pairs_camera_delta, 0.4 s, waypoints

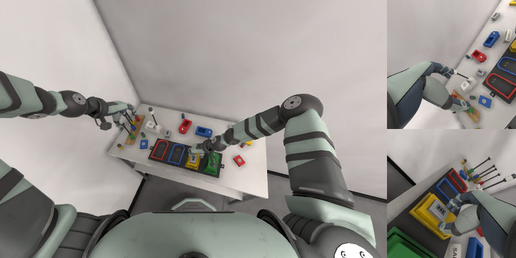R 16 148 714, 0 56 83, -96 -24 17, 33, tips 12 16 104, 20 62 105, 5 62 105, -9 36 47. L -271 -36 532, -1 56 83, -43 75 -50, 68, tips 12 1 104, 20 -79 105, 6 -79 105, -8 -34 55. Base. Head 0 56. Camera 1554, 0 -56 -83

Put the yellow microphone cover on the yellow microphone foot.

R: position x=+153 y=-52 z=+27 rotation rx=+0.4 ry=+3.5 rz=+5.6 grip=+25 thumb thumb_x=+0 thumb_y=-12 thumb_z=+0 index index_x=+0 index_y=+13 index_z=+0 middle middle_x=+0 middle_y=+13 middle_z=+0 ring ring_x=+0 ring_y=-2 ring_z=+8 | L: position x=+2 y=+0 z=+0 rotation rx=+0.0 ry=-0.1 rz=+0.0 grip=-1 thumb thumb_x=+0 thumb_y=+0 thumb_z=+0 index index_x=+0 index_y=+0 index_z=+0 middle middle_x=+0 middle_y=+0 middle_z=+0 ring ring_x=+0 ring_y=+0 ring_z=+0 | base forward=+0 left=+0 turn_left=+0.0
